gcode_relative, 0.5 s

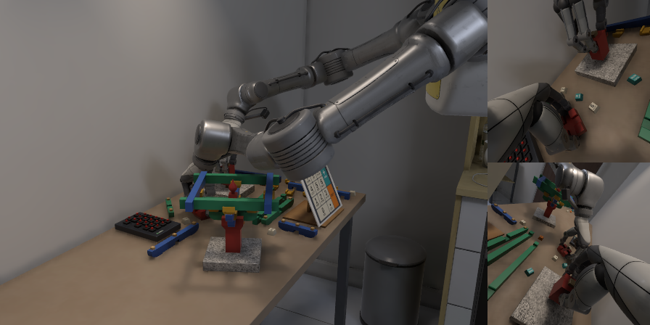R 662 -105 862, 1 6 -100, 25 97 6, 27, tips 15 28 134, 26 72 135, 7 72 135, -11 47 60. L 678 72 803, -11 9 -99, -79 60 14, 41, tips 14 -21 134, 26 -78 135, 6 -79 135, -11 -47 60. Base. Camera 266 1170 1288, 25 -92 -29, -97 -26 0

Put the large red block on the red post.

T1 G91 G1 X0.6 Y-2.0 Z-5.1 A1.5 B-0.6 C0.0 S12.3
T2 G91 G1 X0.0 Y0.0 Z0.0 A0.0 B0.0 C0.0 S26.4
